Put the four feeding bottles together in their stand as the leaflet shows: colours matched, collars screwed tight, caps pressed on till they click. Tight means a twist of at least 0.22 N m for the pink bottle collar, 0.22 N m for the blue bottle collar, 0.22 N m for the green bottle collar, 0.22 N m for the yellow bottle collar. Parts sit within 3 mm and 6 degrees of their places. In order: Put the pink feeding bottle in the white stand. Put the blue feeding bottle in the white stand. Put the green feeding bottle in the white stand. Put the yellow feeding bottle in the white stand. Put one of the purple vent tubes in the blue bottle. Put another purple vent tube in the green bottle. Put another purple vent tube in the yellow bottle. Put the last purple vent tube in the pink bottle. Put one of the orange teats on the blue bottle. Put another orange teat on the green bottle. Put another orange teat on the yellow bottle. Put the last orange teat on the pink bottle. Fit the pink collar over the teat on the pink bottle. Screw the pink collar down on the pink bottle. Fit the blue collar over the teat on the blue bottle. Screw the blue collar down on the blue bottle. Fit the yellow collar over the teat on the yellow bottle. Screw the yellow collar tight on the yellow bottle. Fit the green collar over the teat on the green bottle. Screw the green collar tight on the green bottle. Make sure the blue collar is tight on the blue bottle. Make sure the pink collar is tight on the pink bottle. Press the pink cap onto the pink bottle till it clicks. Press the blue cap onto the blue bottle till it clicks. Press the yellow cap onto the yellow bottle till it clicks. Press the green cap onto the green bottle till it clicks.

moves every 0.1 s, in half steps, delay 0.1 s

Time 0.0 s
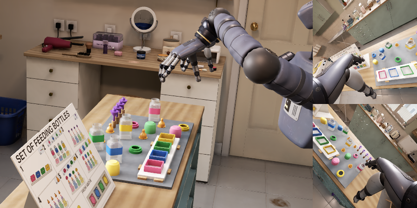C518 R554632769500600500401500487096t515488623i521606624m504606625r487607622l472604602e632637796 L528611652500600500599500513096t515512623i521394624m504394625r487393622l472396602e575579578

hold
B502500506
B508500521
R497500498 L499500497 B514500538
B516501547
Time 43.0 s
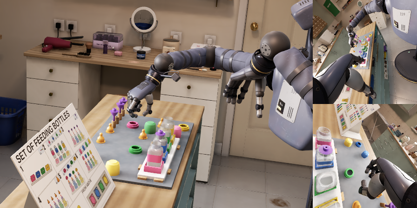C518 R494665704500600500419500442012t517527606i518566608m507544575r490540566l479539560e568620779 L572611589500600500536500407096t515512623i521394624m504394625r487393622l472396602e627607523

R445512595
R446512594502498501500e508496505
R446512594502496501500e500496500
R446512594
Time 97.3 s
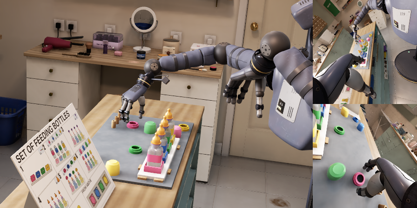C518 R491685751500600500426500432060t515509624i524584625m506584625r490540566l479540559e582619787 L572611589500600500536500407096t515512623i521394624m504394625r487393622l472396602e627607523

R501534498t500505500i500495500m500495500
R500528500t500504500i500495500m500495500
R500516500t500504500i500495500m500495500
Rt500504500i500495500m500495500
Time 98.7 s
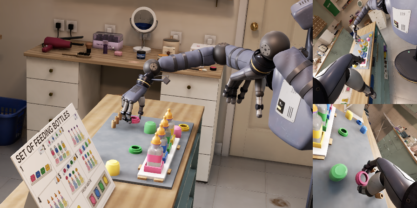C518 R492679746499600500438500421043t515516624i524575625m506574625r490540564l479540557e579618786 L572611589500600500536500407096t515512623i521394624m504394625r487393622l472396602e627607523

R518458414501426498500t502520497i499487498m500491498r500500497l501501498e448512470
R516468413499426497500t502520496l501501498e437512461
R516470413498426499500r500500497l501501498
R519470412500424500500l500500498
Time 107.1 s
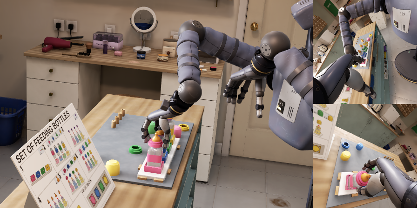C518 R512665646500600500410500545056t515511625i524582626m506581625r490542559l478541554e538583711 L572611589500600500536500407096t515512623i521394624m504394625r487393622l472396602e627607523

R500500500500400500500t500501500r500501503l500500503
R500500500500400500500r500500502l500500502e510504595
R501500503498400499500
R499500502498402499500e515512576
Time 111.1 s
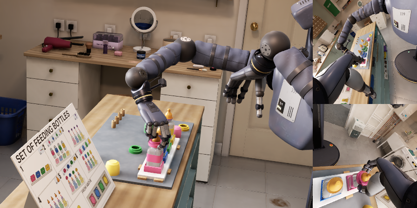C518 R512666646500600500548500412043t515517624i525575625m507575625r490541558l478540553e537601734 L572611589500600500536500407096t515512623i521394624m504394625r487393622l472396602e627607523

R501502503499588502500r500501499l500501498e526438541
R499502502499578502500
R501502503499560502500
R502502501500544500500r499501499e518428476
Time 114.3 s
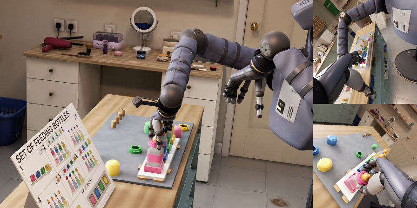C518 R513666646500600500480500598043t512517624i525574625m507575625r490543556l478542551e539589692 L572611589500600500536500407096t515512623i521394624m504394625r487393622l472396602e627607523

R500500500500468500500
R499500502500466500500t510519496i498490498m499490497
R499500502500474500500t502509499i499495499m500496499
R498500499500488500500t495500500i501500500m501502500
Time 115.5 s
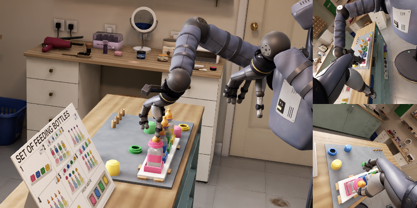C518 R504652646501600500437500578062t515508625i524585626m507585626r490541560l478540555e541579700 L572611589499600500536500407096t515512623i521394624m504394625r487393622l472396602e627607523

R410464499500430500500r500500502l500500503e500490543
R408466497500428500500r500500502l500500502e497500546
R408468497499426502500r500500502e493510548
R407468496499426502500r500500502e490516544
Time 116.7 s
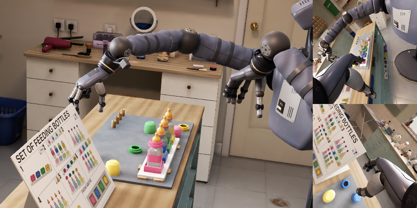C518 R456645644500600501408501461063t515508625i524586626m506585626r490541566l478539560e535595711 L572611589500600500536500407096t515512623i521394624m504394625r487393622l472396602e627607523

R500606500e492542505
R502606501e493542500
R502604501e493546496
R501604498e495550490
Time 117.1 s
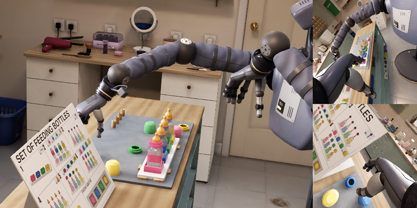C518 R456669644500600500408501461063t515508625i524586626m506585626r490541566l478539560e533605711 L572611589500600500536500407096t515512623i521394624m504394625r487393622l472396602e627607523

R500588500e496544488
R500564500
R500536500
hold
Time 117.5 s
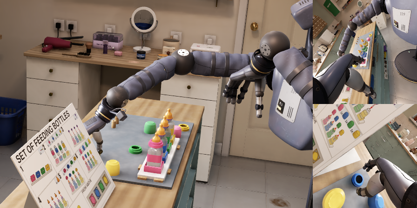C518 R456684644500600500408500461063t515508625i524586626m506585626r490541566l478539560e533613709 L572611589500600500536500407096t515512623i521394624m504394625r487393622l472396602e627607523

hold
hold
hold
R500514500t500504500i500495500m500495500
R502528501500498500500
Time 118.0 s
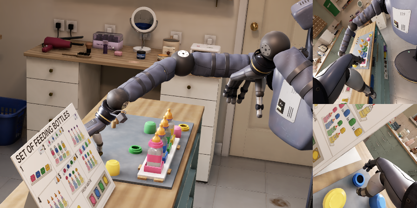C518 R456684644500600500408500462062t515508625i524585626m506585626r490541566l478539560e533614709 L572611589500600500536500407096t515512623i521394624m504394625r487393622l472396602e627607523

R502534501t500504500i500496500m500495500
R500530500t500504500i500495500m500495500
R500518500t500504500i500495500m500495500
R500504500t500504500i500495500m500494500
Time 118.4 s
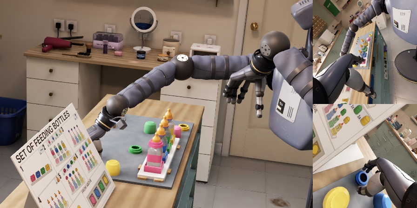C518 R456690644500600500408500461050t515513625i524579626m506578625r490541566l478539560e533617708 L572611589500600500536500407096t515512623i521394624m504394625r487393622l472396602e627607523

Rt500504500i500495500m500495500
Rt500499500i500498500m500494500
Ri500500499
Rt500501500i500498500m500499500
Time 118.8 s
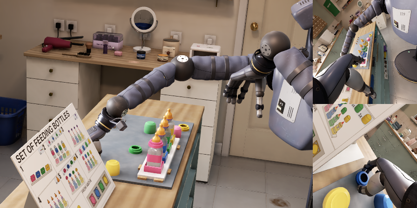C518 R456690644500600500408500461047t515514625i524575626m506575626r490541566l478539560e533617708 L572611589500600500536500407096t515512623i521394624m504394625r487393622l472396602e627607523

R503500502t501510499i499495499m500496498r500500499l501500499
R505480503500494500500t501518498i499491499m500493498r500500497l501500497
R509456504500484500500t502522496i499489498m500490497
R521444509500464500500r500500497l501500497
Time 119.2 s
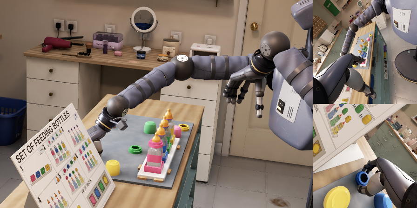C518 R457688645500600500409500458043t515516625i524574625m506574625r490540564l479539558e533615711 L572611589500600500536500407096t515512623i521394624m504394625r487393622l472396602e627607523

R535444513499442497500t501521496i499488498m500490497r500500497l501501497e501484560
R540454516499430497500r500500497e505498558
R542464516500428500500r500500497l500500498
R542474516500428500500t502521496r500500497l500500498
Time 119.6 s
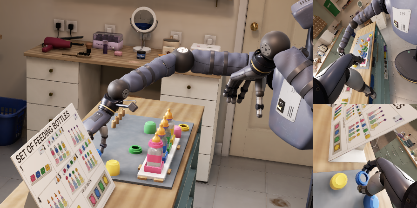C518 R464677648500600500436500423043t514516625i524574625m506574625r490540560l479540554e533614724 L572611589500600500536500407096t515512623i521394624m504394625r487393622l472396602e627607523

R541474515498428499500
R542476516499426497500
R542476516499426497500r500501498l500501499
R541476515499428497500e495500478
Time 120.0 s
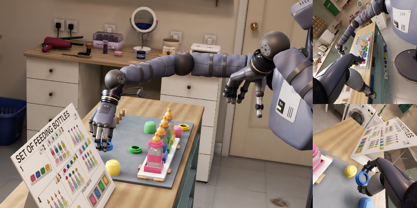C518 R473671651499600500485500401043t515516625i524574625m506574625r490540558l479540553e534618726 L572611589500600500536500407096t515512623i521394624m504394625r487393622l472396602e627607523

R541478515501428498500e495494471
R542476516501428498500r499501499l500501499e496492469
R542476516501428498500e497490465
R542476516501426498500e497486460
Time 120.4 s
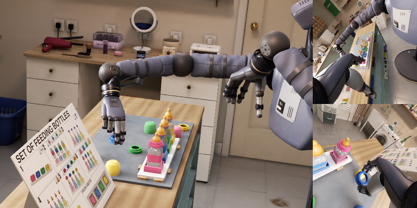C518 R482666654499600500539500408043t515516625i524574625m506574625r490542556l478541551e533617720 L572611589500600500536500407096t515512623i521394624m504394625r487393622l472396602e627607523

R543476514501426498500r500502499
R542476516501428498500
R541476515501428498500
R542476516501428498500
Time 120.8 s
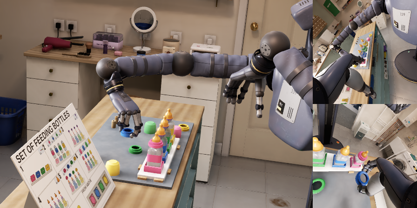C518 R491661658499600499581500442043t515516625i524574625m506574625r490543556l478541551e533614713 L572611589500600500536500407096t515512623i521394624m504394625r487393622l472396602e627607523

R542476516503428499500
R542476516503428499500e500468486
R541476515503426499500e504444491
R542474516503428499500e506428494
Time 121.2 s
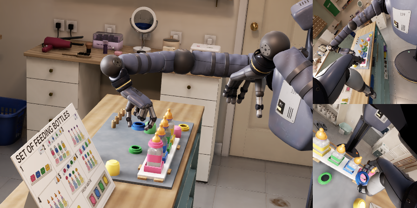C518 R500656661499600499600501493043t515516625i524574625m506574625r490543556l478541551e533607711 L572611589500600500536500407096t515512623i521394624m504394625r487393622l472396602e627607523

R544476517502428497500e511428498
R541476517502428497500e514434500
R540476516501430498500e513440502
R541482515501432498500e513452509
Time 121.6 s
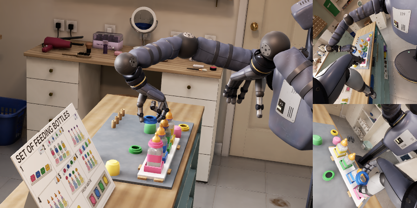C518 R509650665500600500589500547043t515516625i524574625m506574625r490543556l478541551e535592711 L572611589500600500536500407096t515512623i521394624m504394625r487393622l472396602e627607523

R536490514501436498500e510468514
R527506510500454500500e503486509
R514520507500472500500
R507518504501486498500
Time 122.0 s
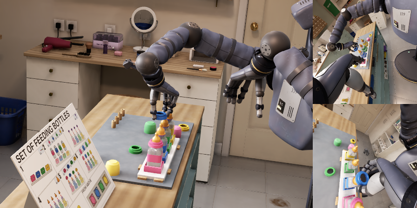C518 R516650667500600499562501578043t515516625i524574625m506574625r490543556l478541551e537588714 L572611589500600500536500407096t515512623i521394624m504394625r487393622l472396602e627607523

hold
hold
hold
R504514498
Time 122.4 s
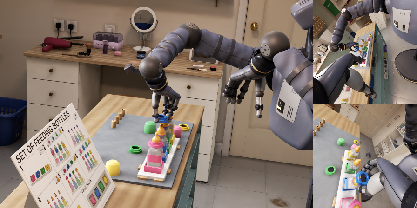C518 R517651668501600500559500581043t515516625i524574625m506574625r490543556l478541551e537588714 L572611589500600500536500407096t515512623i521394624m504394625r487393622l472396602e627607523

R505532496502500501500t503521496i498488497m500490498
R502546497
R501550498e494520494
R500544500
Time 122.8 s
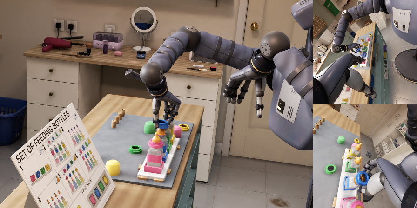C518 R517659667500600501559499581043t516516625i524574625m506573626r490543556l478541551e535593712 L572611589500600500536500407096t515512623i521394624m504394625r487393622l472396602e627607523

R500532500
R502518501
hold
hold
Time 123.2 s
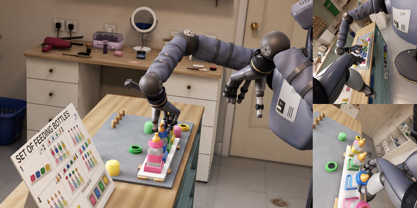C518 R517664667500600500559500581043t516516625i524574625m506573626r490543556l478541551e535595712 L572611589499600500536500407096t515512623i521394624m504394625r487393622l472396602e627607523

hold
R500504500500522500500
R498506499500548500500
R498506499497576501500e497512522
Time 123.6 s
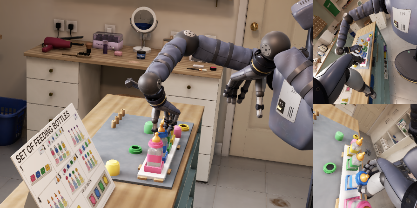C518 R517664667500600501572500569043t516516625i524574625m506573626r490543556l478541551e534596713 L572611589499600500536500407096t515512623i521394624m504394625r487393622l472396602e627607523

R498506499497598501500
R496506499500608500500e502510552
R496506499498610499500t500522496m500491498
R496506499497610501500
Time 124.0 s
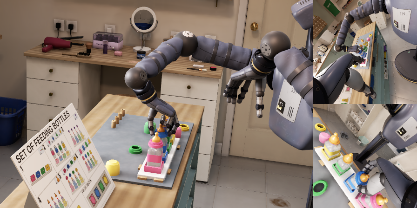C518 R517664666500600500600500499043t515516625i524574625m506573625r490543556l478541551e535598724 L572611589499600500536500407096t515512623i521394624m504394625r487393622l472396602e627607523

R496506499499610502500
R494506501499610502500
R493506503497610501500e535494592
R493506503497610501500
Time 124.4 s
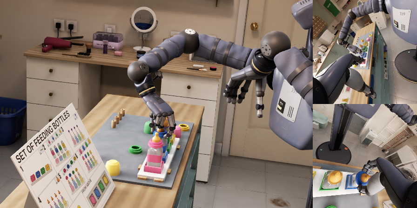C518 R516664666499600501567501426043t514516625i524574625m506574626r490543556l478541551e541598744 L572611589499600500536500407096t515512623i521394624m504394625r487393622l472396602e627607523

R495506504499608502500e544476575
R495506504499600502500e543460555
R495506504497592501500
R498506503498578499500e529436507
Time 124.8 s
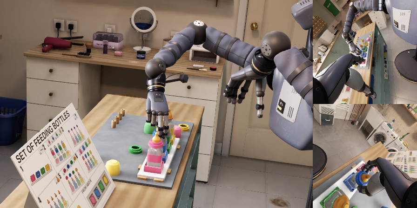C518 R516664667499600500498500400043t514516625i524574625m506573626r490543556l478541551e550590756 L572611589500600500536500407096t515512623i521394624m504394625r487393622l472396602e627607523

R499506504500560500500
R499506504500546500500t503522496
R499506504500542500500e511450476
R499506504502542501500e506474487
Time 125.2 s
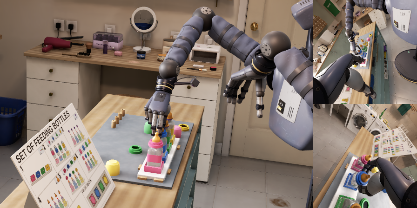C518 R516664667500600500460500408043t515516625i524574625m506574626r490543556l478541551e554576752 L572611589500600500536500407096t515512623i521394624m504394625r487393622l472396602e627607523

R499506504501542498500e503490495
R499506504501546498500e498510503
R499506504500550500500e491530513
R499504504500552500500e486544517
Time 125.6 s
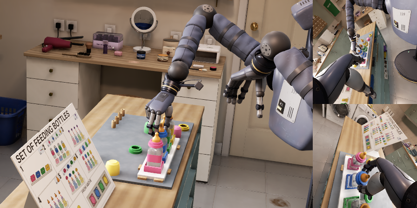C518 R516665667500600500432500426043t515516625i524574625m506574626r490543556l478541551e553578753 L572611589499600500536500407096t515512623i521394624m504394625r487393622l472396602e627607523

R498504506500554500500e482548510
R499504504502574501500e468556491
R499504504502598501500e455546459
R501504503500608500500
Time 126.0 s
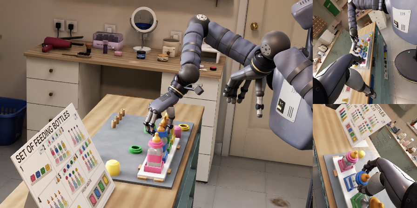C518 R516664668500600500404500473043t515516625i524574625m506573626r490543556l478541551e547588751 L572611589499600500536500407096t515512623i521394624m504394625r487393622l472396602e627607523

R502504501500610500500e456492402
R502504501502610501500
R503502502502610501500e470496399
R503502502500610500500e480498403
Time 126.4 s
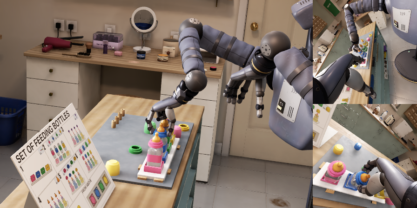C518 R517665668500600499415500553043t515516625i524574625m506574626r490543556l478541551e539587730 L572611589499600500536500407096t515512623i521394624m504394625r487393622l472396602e627607523

R503502499502606501500
R503502499503584499500e489510440
R502502501501556498500e496498462
R502502501500530500500
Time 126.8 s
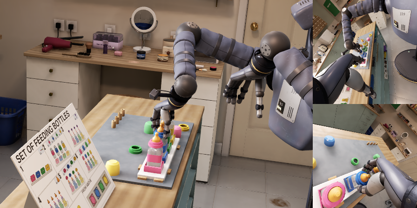C518 R517665667500600500462500592043t515516625i524574625m506574626r490543556l478541551e537588717 L572611589500600500536500407096t515512623i521394624m504394625r487393622l472396602e627607523

hold
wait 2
Rt502517497i499491499m500493498
R499502502502496501500t501507499i499496499m500497499
R497502501502482501500t500499500i500501500m500501500
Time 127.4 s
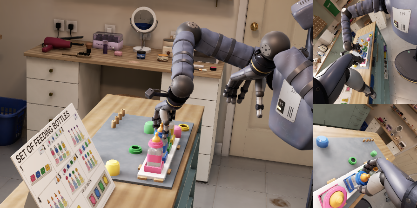C518 R517665668500600500466500594043t515516625i524574625m506574626r490543556l478541551e537588717 L572611589500600500536500407096t515512623i521394624m504394625r487393622l472396602e627607523

R496504499500466500500t500498500i500502500m500502500
R497504501500438500500t499498500i500503500m500504500e509486527
R497500501500412500500t499497500i500504500m500504500
R500498500500402500500t499496500i500505500m500507500r500499502l501498502
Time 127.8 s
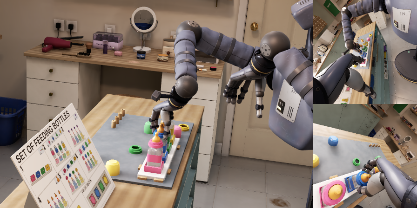C518 R516666667500600500434500575049t515513625i524577625m506577626r490543556l478541551e538585723 L572611589500600500536500407096t515512623i521394624m504394625r487393622l472396602e627607523

R502498501500400500500t500498500m500505500r500498506l500498505e521492581
R500500500500398500500t500501500r500498504l500498505
R500500500500398500500r500497504e533506596
R500500500500398500500r500498504l501500502
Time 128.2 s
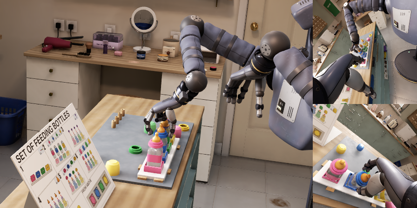C518 R516666667500600500400500508056t515511625i524581625m506582626r490541560l478539556e544585742 L572611589500600500536500407096t515512623i521394624m504394625r487393622l472396602e627607523

R500500500500400500500m500499500l501500502
R499498502498412499500e536510566
R499500502498422499500r500500502l500500502e529488536
R498500499498430499500r500501501
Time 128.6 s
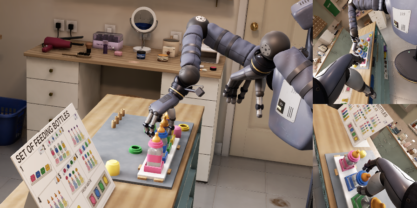C518 R517666667500600501420501440055t515512625i524581625m506582626r490539564l479539558e551586756 L572611589500600500536500407096t515512623i521394624m504394625r487393622l472396602e627607523

R498498499498438499500r500501501
R497498501500444500500r500501501e503520517
R497498501500444500500e496550521
R499502502500440500500e491572521
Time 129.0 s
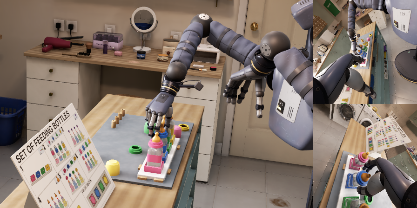C518 R516665667500600501455501411055t515512625i524581625m506582626r490540566l478539559e552591760 L572611589500600500536500407096t515512623i521394624m504394625r487393622l472396602e627607523

R500500500500434500500e487582513
R501500498500430500500e481580497
R500500500500422500500e474570478
R500502500501408498500
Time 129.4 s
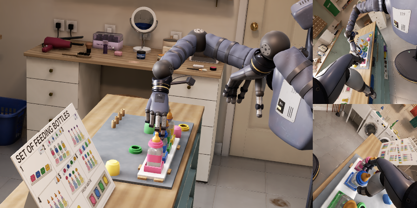C518 R516665667500600501505501400055t515512625i524581625m506582626r490540566l479539559e548607759 L572611589499600500536500407096t515512623i521394624m504394625r487393622l472396602e627607523

R500500500501400498500
R501500498500398500500e458510425
R501500498500398500500
R498498499502398501500
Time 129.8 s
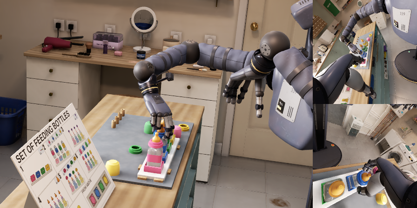C518 R517666667500600500571500430055t515512625i524581625m506582626r490540566l479539559e539612744 L572611589500600500536500407096t515512623i521394624m504394625r487393622l472396602e627607523

R500500500502398501500e468486407
R500500500503398499500
R498498499503398502500e483482417
R498500499503396502500e491456422
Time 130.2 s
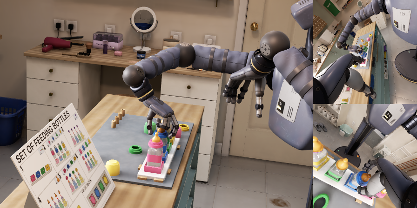C518 R517665667501600499600499500055t515512625i524581625m506582626r490540566l479539559e534610726 L572611589500600500536500407096t515512623i521394624m504394625r487393622l472396602e627607523

R499498502503396502500e496448433
R498498503502398504500t500501500i500499501m500499500e502446446
R498500503503418502500t500505500i500495501m500494500e506456466
R499498502502450501500i500495500
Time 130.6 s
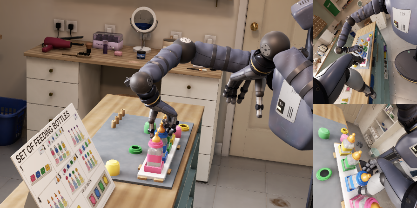C518 R517666667500600499572500569053t515512625i524580626m506581626r490540566l479539559e534599714 L572611589500600500536500407096t515512623i521394624m504394625r487393622l472396602e627607523

R499498502502476501500t500505500i500494500m500494500
Rt500499500i500493500m500494500
R500500500500506500500t500501499i499498499m500498499
R500502500500522500500t501510499i499497499m500497499r500500499l500500499
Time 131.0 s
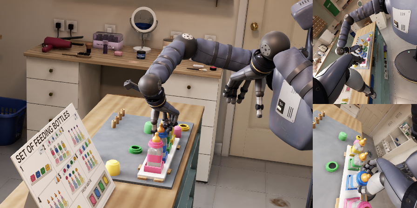C518 R517665667500600500560500580046t515513625i524574626m506574626r490540566l479539559e534599714 L572611589500600500536500407096t515512623i521394624m504394625r487393622l472396602e627607523

R500502500499548502500t501520497i499495499m500495498r500500497l501500497
R500500500499578502500t501523496i499491498m500491497e499508523
R499502502500596500500t502520496r500500497l501501497
R499502502500600500500t502521496i499489498m499488497r500500497e505508554
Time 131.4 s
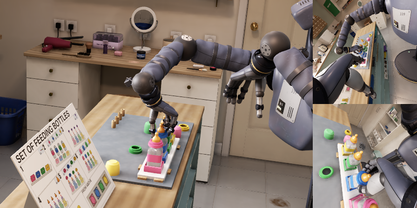C518 R517666667499600500589500546043t514517624i524574625m506575625r490540563l479539557e534601719 L572611589500600500536500407096t515512623i521394624m504394625r487393622l472396602e627607523

R500500500497602501500t503521496r500500497l500500498
R500500500497602501500r500500497l500500498e513500575
R500502500497602501500
R499502502499602502500r500501497l500501498e527494587
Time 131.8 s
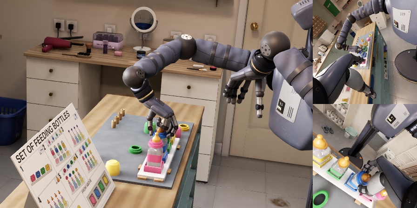C518 R517666667500600501596500471043t515517624i524574625m506575625r490540560l479540554e537601734 L572611589500600500536500407096t515512623i521394624m504394625r487393622l472396602e627607523

R499502502499602502500
R499502502499602502500e541480584
R499502502499602502500r499501499l500501499
R499502502499600502500e543466562
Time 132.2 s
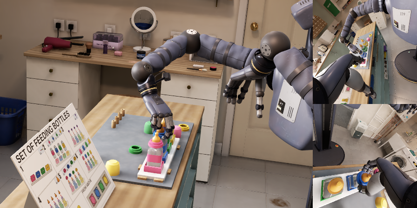C518 R516666667500600501548501412043t515517624i524574625m506575625r490541557l479541552e545598751 L572611589500600500536500407096t515512623i521394624m504394625r487393622l472396602e627607523

R499502502499590502500
R501502503499576502500r500501499e531448522
R501502503499566502500
R499502502501560503500e519418474
